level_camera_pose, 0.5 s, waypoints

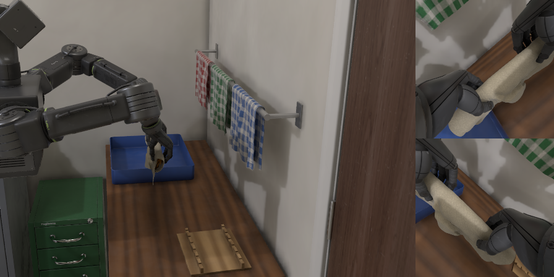R -156 613 1544, -29 96 6, 91 26 31, 11, tips 13 28 103, 18 52 105, 3 52 104, -10 50 103, -23 52 92. L -182 611 1672, -23 96 -17, -97 -25 -7, 15, tips 13 -27 104, 18 -56 105, 3 -53 105, -11 -50 102, -23 -53 92. Base. Camera 781, 1 33 94, 100 -2 0
R461653636471596506591526531011t500500500i500500500m500500500r500500500l500500500 L454653668477596483403475493015t500500500i500500500m500500500r500500500l500500500 B500500500

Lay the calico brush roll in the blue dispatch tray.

R461653636471596506591526531000t501508498i500496499r500499500l500499500 L454653668477596483403475493000t501489497i500507498m500500499 B502499507
